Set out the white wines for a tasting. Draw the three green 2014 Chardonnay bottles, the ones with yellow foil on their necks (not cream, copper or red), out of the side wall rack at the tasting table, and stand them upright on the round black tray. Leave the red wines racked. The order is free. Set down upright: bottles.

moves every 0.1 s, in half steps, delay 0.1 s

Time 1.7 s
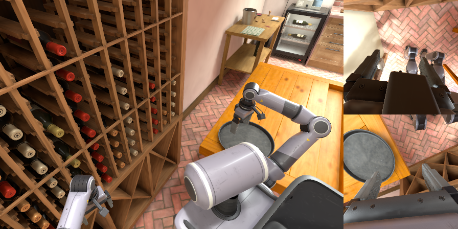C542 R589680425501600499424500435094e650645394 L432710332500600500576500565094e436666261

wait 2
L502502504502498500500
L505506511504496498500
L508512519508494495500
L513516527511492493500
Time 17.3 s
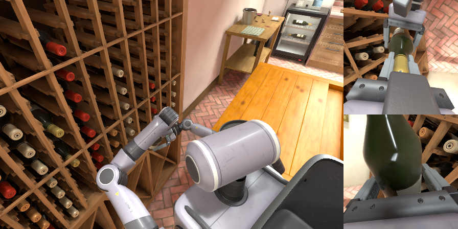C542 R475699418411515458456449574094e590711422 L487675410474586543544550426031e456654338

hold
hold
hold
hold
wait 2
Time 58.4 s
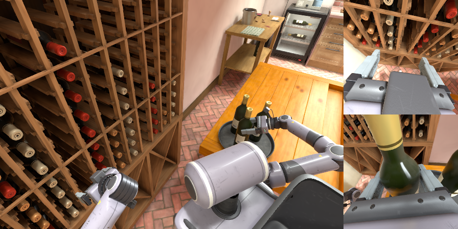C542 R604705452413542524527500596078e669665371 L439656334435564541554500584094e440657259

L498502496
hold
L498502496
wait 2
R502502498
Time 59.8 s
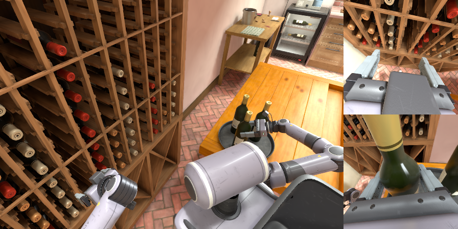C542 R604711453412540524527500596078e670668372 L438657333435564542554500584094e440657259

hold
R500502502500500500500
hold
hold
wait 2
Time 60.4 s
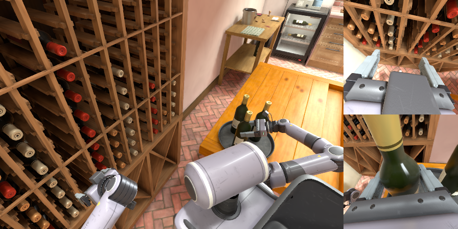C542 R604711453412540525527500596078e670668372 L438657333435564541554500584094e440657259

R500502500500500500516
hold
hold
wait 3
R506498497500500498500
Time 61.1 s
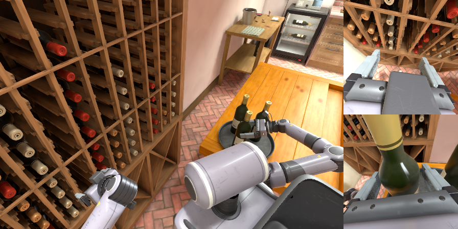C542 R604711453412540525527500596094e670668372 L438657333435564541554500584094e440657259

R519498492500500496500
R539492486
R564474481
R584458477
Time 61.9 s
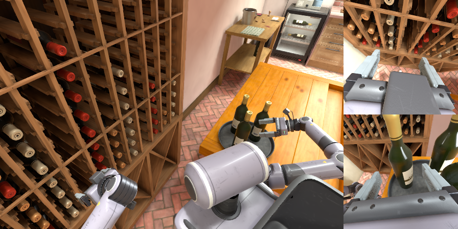C542 R627700446413542525527500596094e670665362 L438657333435564541554500584094e440657259

R516492496
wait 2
R498500500
hold
R500500500
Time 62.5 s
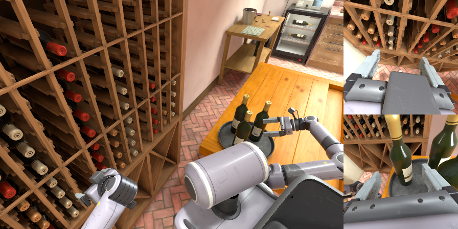C542 R630699445412542524527500596094e670665361 L438657333435564541554500584094e440657259

R500502502
hold
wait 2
R501490494
R502478486
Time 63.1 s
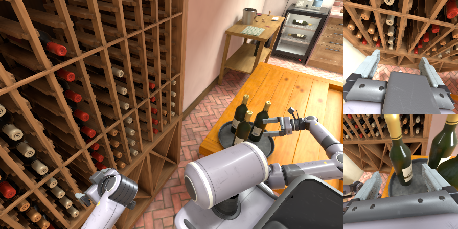C542 R630699445412542524527500596094e670665361 L438657333435564541554500584094e440657259

R505456471
R506440459
R505432455e495500456
R504438459e508538461
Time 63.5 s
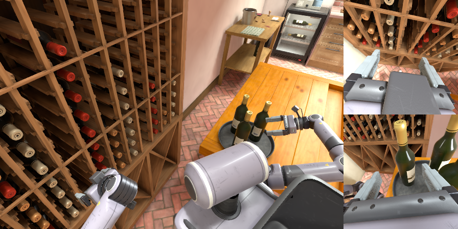C542 R631691440413542525527500596094e668662355 L438657333435564541554500584094e440657259

R505456471e513552476
R504472481e511542491
R501486492
hold
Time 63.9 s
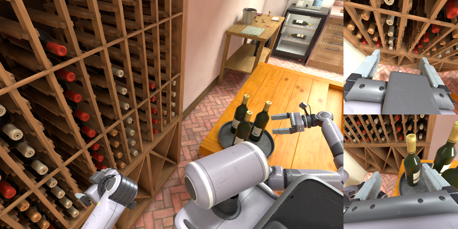C542 R632681433413542525527500596094e670670349 L438657333435564541554500584094e440657259

hold
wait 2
R502502500
hold
hold
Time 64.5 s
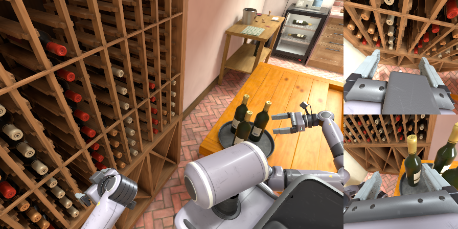C542 R632680433413542524527500596094e670671349 L438657333435564541554500584094e440657259

hold
hold
hold
hold
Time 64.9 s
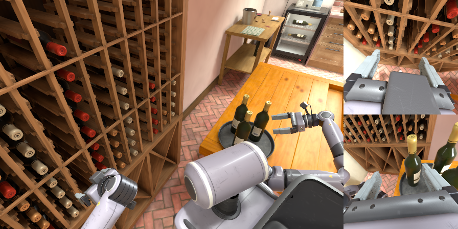C542 R632680433413542524527500596094e670671349 L438657333435564541554500584094e440657259

hold
hold
hold
hold
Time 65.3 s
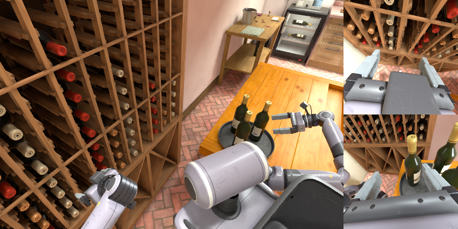C542 R632680433413542524527500596094e670671349 L438657333435564541554500584094e440657259

done
